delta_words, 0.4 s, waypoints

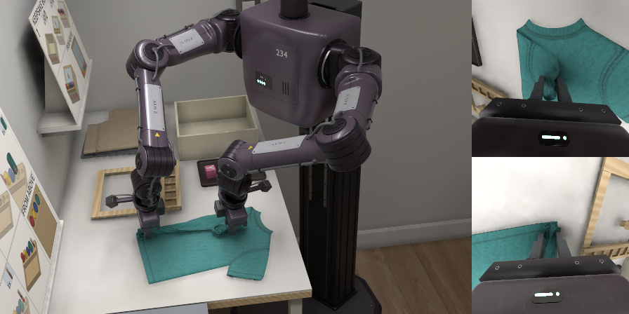R -292 1069 1391, -14 94 31, -27 -34 90, 24. L -67 1068 1391, -10 93 34, 26 36 -90, 24. Base. Camera 1096, -3 52 85, 100 5 0

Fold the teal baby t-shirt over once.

R up 1 near 1 tipnear 8 tipright 3 L right 1 up 5 near 6 tipnear 5 tipright 1 B500500500
